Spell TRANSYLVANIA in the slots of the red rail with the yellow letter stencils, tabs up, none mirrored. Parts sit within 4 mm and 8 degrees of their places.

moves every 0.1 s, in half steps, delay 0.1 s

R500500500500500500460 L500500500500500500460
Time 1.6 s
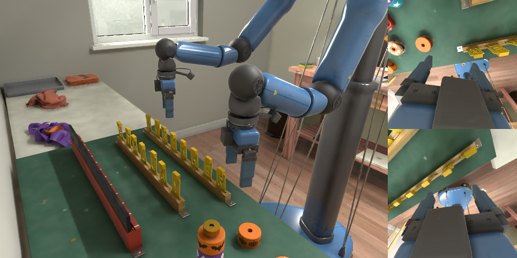C526 R479601496500600500481500598094e550549534 L531601393500600500481500598094e594565436

R504500501500494500460 L501498504500502500460
R508498502499484502460 L500498513498508501460
R514496502501470502500 L501498525494516505500
R520496504503454505460 L502496540493522508460
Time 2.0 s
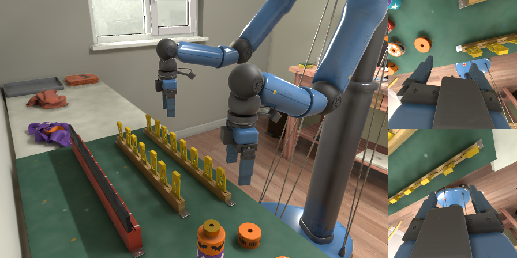C526 R480601497499600500472500596074e551550534 L530601395499600499485501599083e595566437

R525496506503444505461 L503494553491530510460
R528496504503442505500 L504496564491536508467
R526496504503440505500 L504496570493540504500
R526496504503438505500 L503496572493540502500
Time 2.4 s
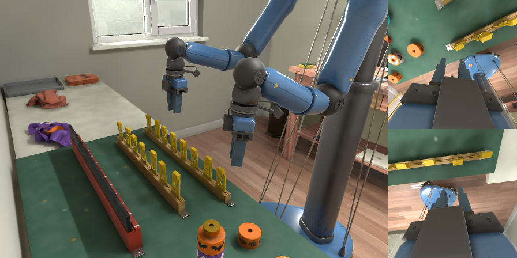C526 R486600498494600501430496572028e558556536 L531600410492599493513508599028e603570446

R526496504503438505500 L503496572493540502500
R526496504503440505500 L505496573493540502500
R527496502503440505500 L505496573496540501500
R527496502503438505500 L505494573496540501500
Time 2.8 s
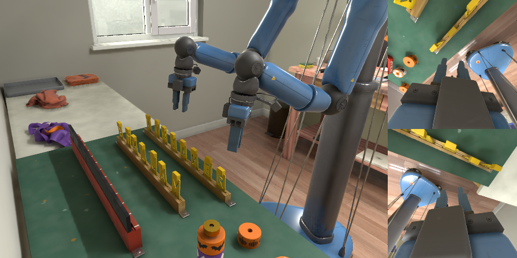C526 R492599498490600499406491532028e565560539 L532599426488599491543514589028e610572452

R527496502503438505500 L503494572496540501500
R526496504503440505500 L503496572494540500500
R526496504503440505500 L504496570494538498500
R527496502501438504500 L504496564497536497500
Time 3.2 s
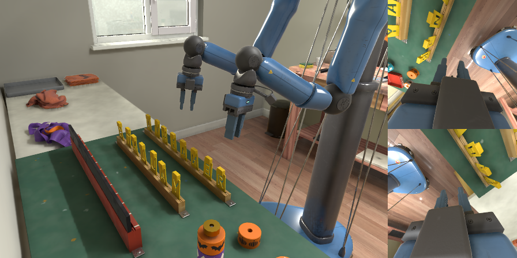C526 R497598499488599496401487491028e569563541 L533598440485598490565517574028e613573455

R525496501501444504500 L505496554499530498500
R522496503503452503500 L504498543499524498500
R516498501503464503500 L503498530499518498500
R510498501501476502500 L501498519499510498500
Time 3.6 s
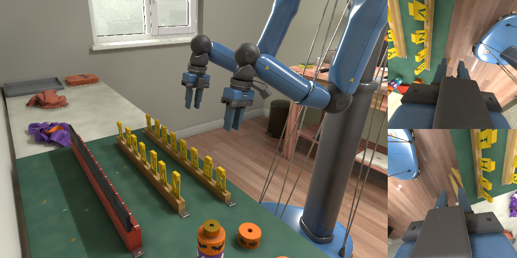C526 R503597499487599492413485453028e574566543 L534597451485598491580517557028e615573457

R506500500500488500500 L500500508500506500500
L499500502500502500500
hold
R500498500500500500500
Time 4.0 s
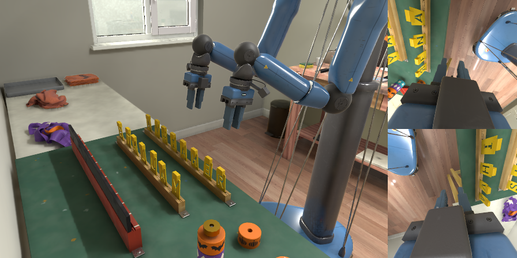C526 R504598499487599492417484446028e575566544 L534597453485599491582517554028e615573457

hold
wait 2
R500494500 L500494500
R500480500e500482500 L499480502e500482500
R500466500e502464501 L499466502e502464501
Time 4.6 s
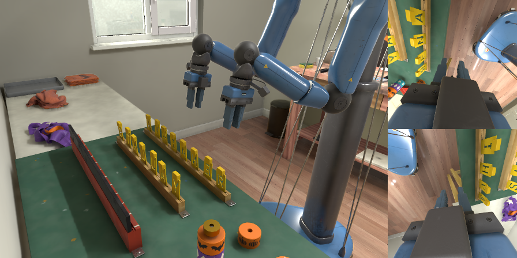C526 R504596499487599492417485446028e575566544 L534596453486599491582517554028e615573457

R500464500e502460501 L502464501e504460499
R502474501e502470501 L502472499e504470499
R500486500
R500496500 L500498500
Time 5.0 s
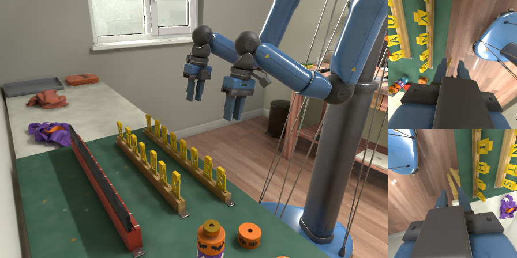C526 R504589499487599491417484446028e575559544 L534589453485599491582517554028e615565457

hold
hold
hold
hold
B502500501
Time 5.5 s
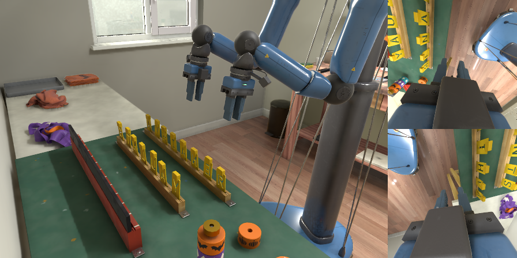C526 R503590499487599492417485446028e575559544 L534590453486599491582517554028e615565457

B505499504
B510498508
B514497512
B518496514
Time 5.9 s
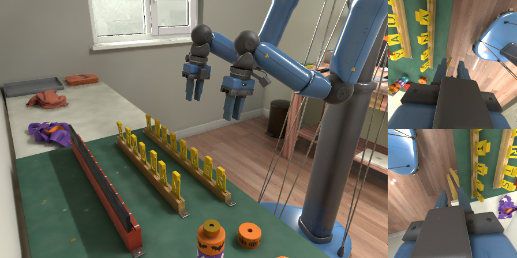C526 R502589498487599491418484445028e572559543 L533589452485599491581517555028e613565457

B522496517
B525495520
B528495522
B530494524
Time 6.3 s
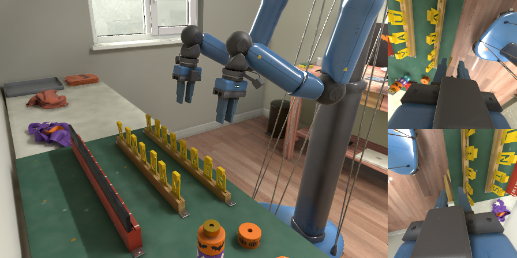C526 R492589489488599491422484440028e558559539 L525589446486599490578517560028e604565455

B532494526
B534494527
B536494528
B537493529
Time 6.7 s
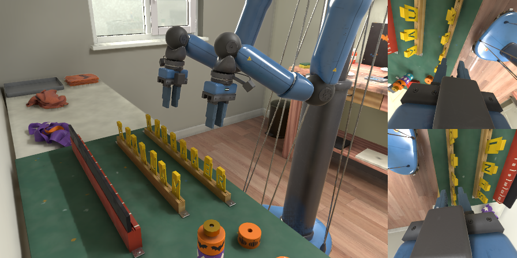C526 R481589479488599490426484434028e545559533 L517589438487599489573517566028e597565453

B537493529
B536493529
B535494529
L502498501 B534494528
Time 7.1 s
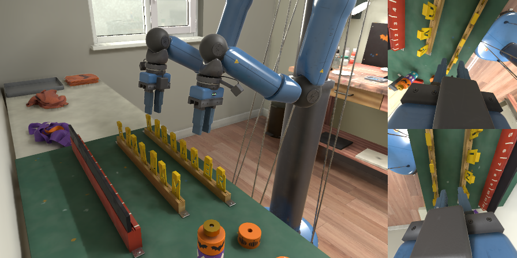C526 R467590464489599489432485428028e527559525 L507590427488599488567517572028e586565450

B533494526
B531494524
B528495522
B525495520
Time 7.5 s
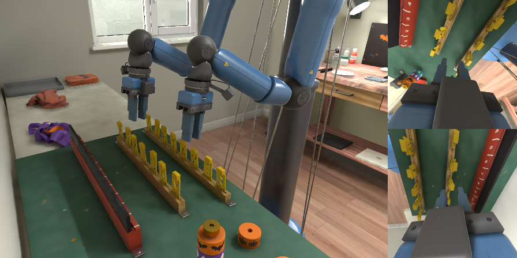C526 R457589450490599488439485423028e511559515 L500589416489599487561517577028e576565445

B522496518
B519496515
B515497512
B511498509
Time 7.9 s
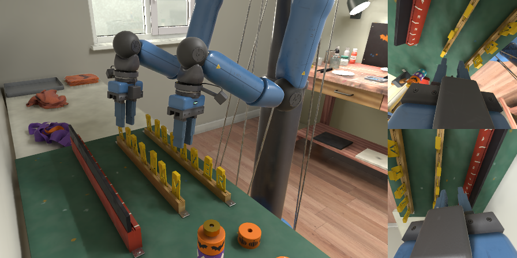C526 R450590439491599487443485419028e499559507 L495590408490599487556517581028e569565441

B506499505
hold
hold
hold
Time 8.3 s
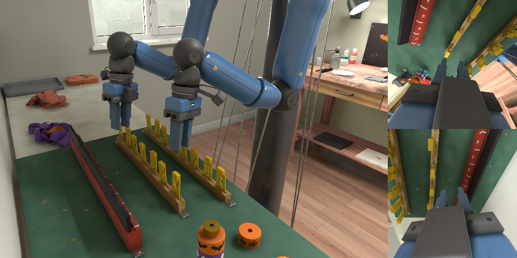C526 R449590437491599487444485418028e498559506 L494590406490599486555517582028e568565441

hold
hold
hold
hold
